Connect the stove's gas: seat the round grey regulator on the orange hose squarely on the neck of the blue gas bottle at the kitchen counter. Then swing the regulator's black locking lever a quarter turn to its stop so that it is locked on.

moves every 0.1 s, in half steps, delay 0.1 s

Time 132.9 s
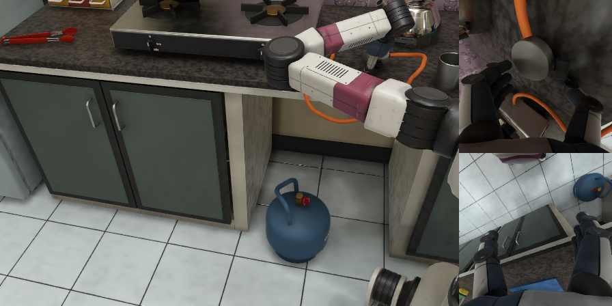C542 R659651447500600500419500558126t500425645i523574647m500574647r477574647e723577402 L594672547496578562474559424081t500551645i523453647m500452646r477453646e524636479

L457482490497496496500
L467462493495488488500t500508499
L480446496490478481500t500495501
L490444497486474476500t500489501
L496448495486474476500t500488501
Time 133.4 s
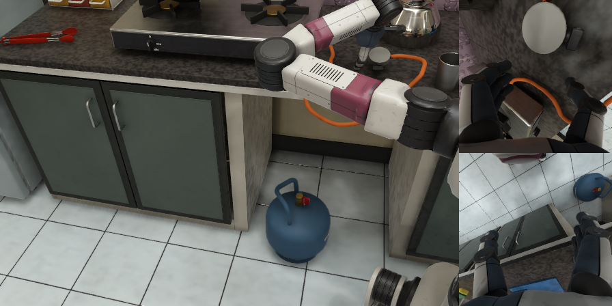C542 R659651447500600500419500558126t500425645i523574647m500574647r477574647e723577402 L587662545498583556493556417087t500557644i523453647m500452646r477453647e521633475

L501456494486474476500
L509464491486474476500
L517476486486474476500
L521484482486474476500
L525490480486474476500
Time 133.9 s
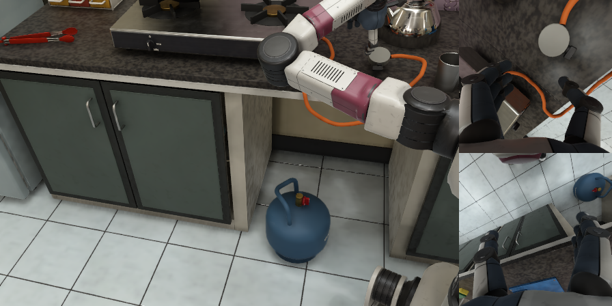C542 R659651447500600500419500558126t500425645i523574647m500574647r477574647e723577402 L590654542505589546521544413079t500549645i523453647m500452646r477453647e523633478

L529492480486474476500
L530494478486474476500
L529494480486474476500
L524494481487478479500
L520496484489482483500
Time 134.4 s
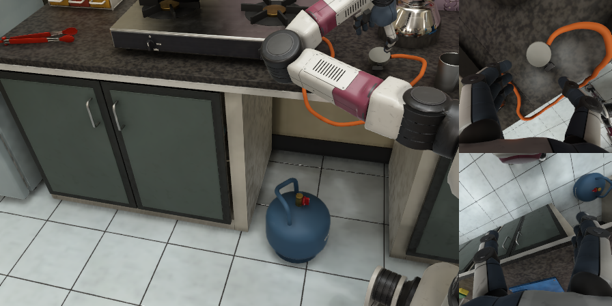C542 R659651447500600500419500558126t500425645i523574647m500574647r477574647e723577402 L597652536515592536550525417079t500549645i523453647m500452646r477453647e526632480

L512498491494490490500
hold
hold
hold
L503508504
L504516509503500499500
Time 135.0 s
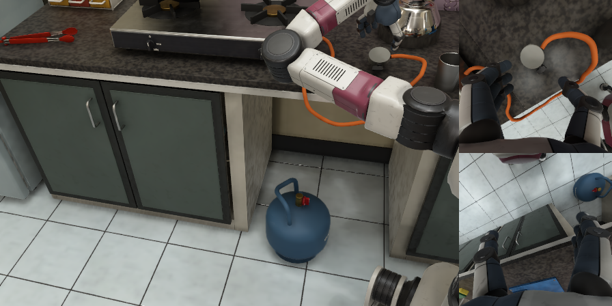C542 R659651447500600500419500558126t500425645i523574647m500574647r477574647e723577402 L600652535518592534557518420079t500549645i523453647m500452646r477453647e526632481

L506530517
L510542524504500497500
L513548526504500497500
L512546525504500497500
L510542519
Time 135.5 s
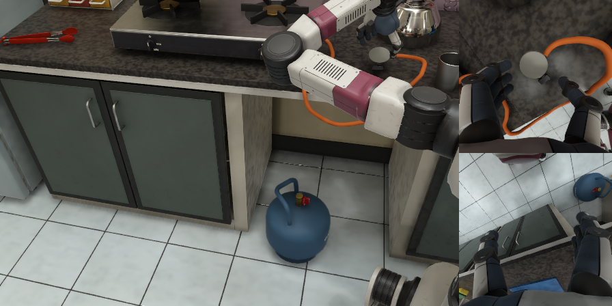C542 R659651447500600500419500558126t500425645i523574647m500574647r477574647e723577402 L602661540519591536557520420079t500549645i523453647m500452646r477453647e526633481

L507536516501500498500
L507534516
L507532516
L508528511
L505520507
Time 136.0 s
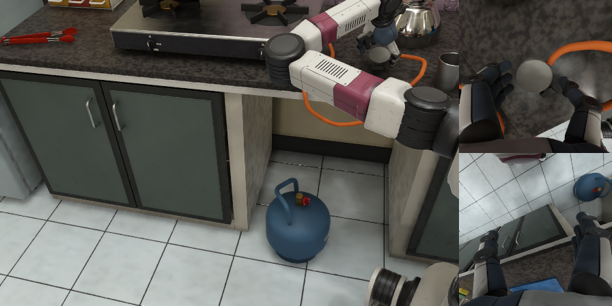C542 R659651447500600500419500558126t500425645i523574647m500574647r477574647e723577402 L604671545520591537557519420079t500549645i523453647m500452646r477453647e527635482

hold
L499502502
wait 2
Lt500498500i500504500m500504500r500504500
L499500502t500497500i500505500m500505500r500505500
Li500505500m500505500r500505500
